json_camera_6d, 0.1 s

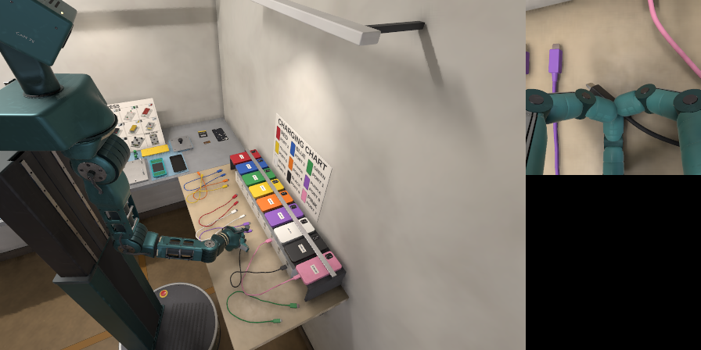R -87 309 1153, 44 41 80, -15 91 -39, 0, tips 0 -5 132, 9 5 138, -8 5 138. Base. Camera 1016, 3 -74 -67
{"arm": {"position": [-0.087, 0.309, 1.153], "rotation": [0.886, -0.050, -0.460, -0.149, 0.910, -0.386], "gripper": 0.000, "thumb": [0.000, -0.005, 0.132], "index": [0.009, 0.005, 0.138], "middle": [-0.008, 0.005, 0.138]}, "base": [0.000, 0.000, 0.000]}

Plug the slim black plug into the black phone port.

{"arm": {"position": [-0.087, 0.309, 1.154], "rotation": [0.886, -0.051, -0.461, -0.148, 0.911, -0.385], "gripper": 0.001, "thumb": [0.000, 0.001, 0.128], "index": [-0.007, -0.005, 0.122], "middle": [0.009, -0.005, 0.122]}, "base": [0.000, 0.000, 0.000]}
